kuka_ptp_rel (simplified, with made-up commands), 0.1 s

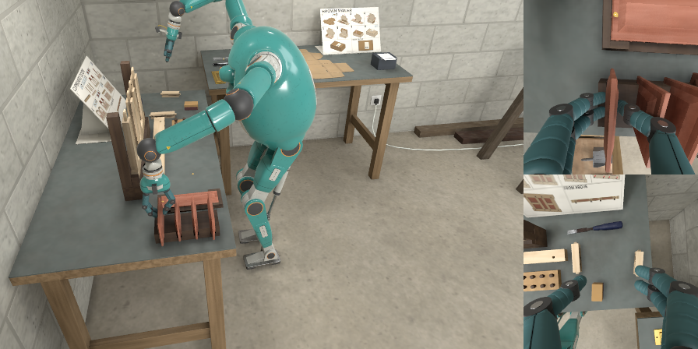R joints 45 119 -28 124 -76 63 -55, 404 -406 1023, 30 0 -95, -3 -100 -1, 68, tips 0 -43 145, 12 42 146, -12 42 146. L joints 71 88 -77 68 105 -69 -6, 464 588 839, 0 0 -100, -100 1 0, 10, tips 0 14 145, 12 -13 146, -12 -13 146. Torso joints 453. Base. Camera 352 1660 1703, -17 -80 -57, -98 20 1

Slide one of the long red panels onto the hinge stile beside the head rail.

R: PTP_REL {A1 0.00, A2 0.05, A3 -0.04, A4 0.01, A5 0.03, A6 -0.05, A7 -0.03}
R: GRIP(67.9)
L: PTP_REL {A1 0.12, A2 0.14, A3 0.07, A4 0.12, A5 -0.03, A6 -0.19, A7 0.05}
L: GRIP(0.0)
